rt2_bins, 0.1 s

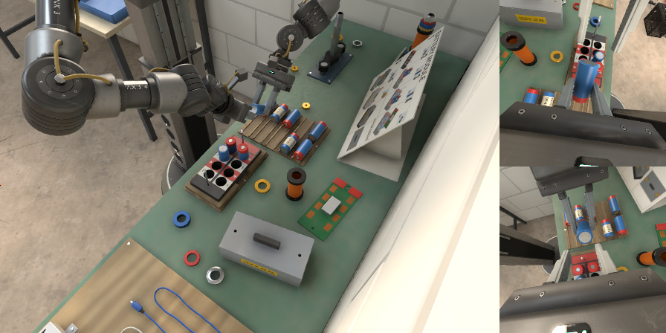R 376 -86 1006, -10 61 -78, 99 17 0, 46. L 372 -14 966, 11 -68 -73, -99 -17 0, 31. Base. Camera 894 -529 1708, -43 38 -82, 70 71 -4

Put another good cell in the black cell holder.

0 129 130 130 135 129 128 149 128 128 128 128 128 128 253 128 128 128
